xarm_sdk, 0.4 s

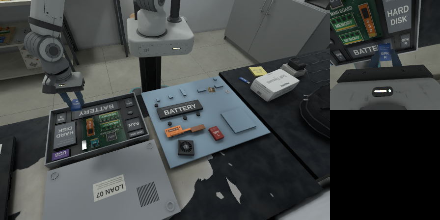R 470 -340 72, 0 0 -100, 5 -100 0, 33. Base. Camera 942 -93 536, -64 13 -76, 17 99 3
arm.set_servo_cartesian([470.4, -340.4, 72.4, -179.9, -0.2, 2.6])
arm.set_gripper_position(252)
base.move(0.0, 0.0, 0.0)

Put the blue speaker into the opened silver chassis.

arm.set_servo_cartesian([484.2, -410.0, 58.8, -180.1, -0.1, 10.7])
arm.set_gripper_position(170)
